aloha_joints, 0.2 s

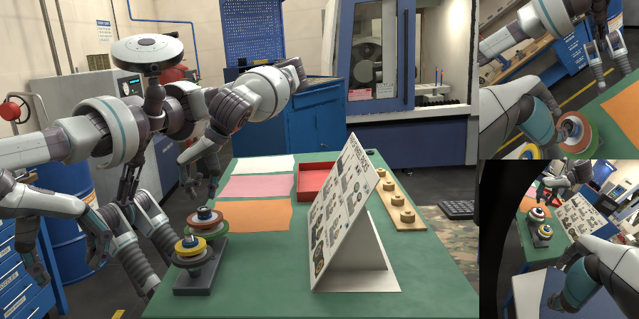R joints -12 94 54 80 127 -92 -74, 583 -656 226, 0 -1 -100, 32 95 -1, 58, tips 21 18 154, 30 97 155, 6 97 155. L joints 134 7 -96 93 139 -77 -79, 505 -221 183, 0 1 -100, 93 36 0, 16, tips 21 -33 153, 22 -85 156, 8 -54 93. Torso joints 387. Base. Camera 1184 -946 546, -57 77 -28, 82 57 -11
[2.339, 0.123, -1.670, 1.630, 2.428, -1.341, -1.382, 0.13, 0.021, -0.033, 0.153, 0.022, -0.085, 0.156, 0.008, -0.054, 0.093, -0.209, 1.645, 0.942, 1.400, 2.216, -1.607, -1.287, 0.49, 0.021, 0.018, 0.154, 0.030, 0.097, 0.155, 0.006, 0.097, 0.155, 0.387, 0.000, 0.000, 0.000]

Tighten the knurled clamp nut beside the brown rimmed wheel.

[2.363, 0.165, -1.691, 1.681, 2.427, -1.220, -1.258, 0.25, 0.021, -0.022, 0.153, 0.021, -0.094, 0.155, 0.008, -0.054, 0.093, -0.207, 1.645, 0.944, 1.400, 2.215, -1.610, -1.285, 0.49, 0.022, 0.018, 0.154, 0.030, 0.097, 0.155, 0.006, 0.097, 0.155, 0.385, 0.000, 0.000, 0.000]
